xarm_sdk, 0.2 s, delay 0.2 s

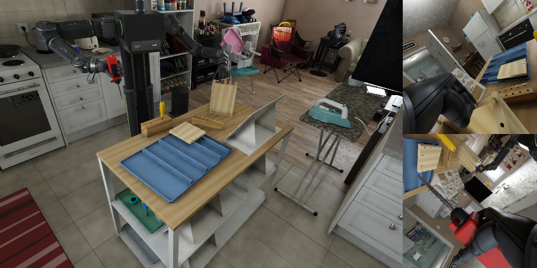R 511 -302 1237, 99 17 -1, -17 99 0, 30, tips 12 -1 106, 22 45 100, 4 38 100, -12 39 99, -24 48 90. L 414 394 1052, 27 -23 -94, -85 41 -34, 0, tips 18 -37 68, 14 -41 105, 5 -36 62, -8 -34 55, -19 -32 51. Base. Camera 1570 -584 1646, -66 49 -57, 55 83 7
right.set_servo_cartesian([510.8, -302.3, 1236.5, 166.6, 89.4, 176.4])
right.set_gripper_position(319)
right.move_thumb(12.2, -1.3, 105.7)
right.move_index(21.9, 45.3, 100.0)
right.move_middle(3.8, 37.9, 99.7)
right.move_ring(-12.0, 39.4, 98.6)
right.move_little(-24.2, 48.2, 89.6)
left.set_servo_cartesian([414.0, 394.0, 1051.8, -159.8, -5.1, -117.4])
left.set_gripper_position(0)
left.move_thumb(18.0, -36.6, 67.9)
left.move_index(14.2, -41.4, 105.0)
left.move_middle(4.9, -36.3, 62.2)
left.move_ring(-8.2, -34.1, 55.3)
left.move_little(-19.0, -32.4, 50.6)
base.move(0.0, 0.0, 0.0)

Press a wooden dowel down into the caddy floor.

right.set_servo_cartesian([515.1, -298.9, 1236.4, 179.0, 89.0, 188.8])
right.set_gripper_position(161)
right.move_thumb(9.7, 22.8, 107.8)
right.move_index(16.3, 31.6, 92.8)
right.move_middle(4.6, 31.4, 94.8)
right.move_ring(-8.5, 31.6, 93.2)
right.move_little(-20.3, 41.5, 86.5)
left.set_servo_cartesian([438.5, 418.7, 1083.2, -160.6, -5.5, -117.4])
left.move_thumb(18.8, -37.2, 68.0)
left.move_index(14.3, -39.6, 104.4)
left.move_middle(4.9, -36.3, 62.1)
left.move_ring(-8.2, -34.2, 55.2)
left.move_little(-18.8, -32.0, 51.4)
base.move(0.2, -0.2, 0.0)
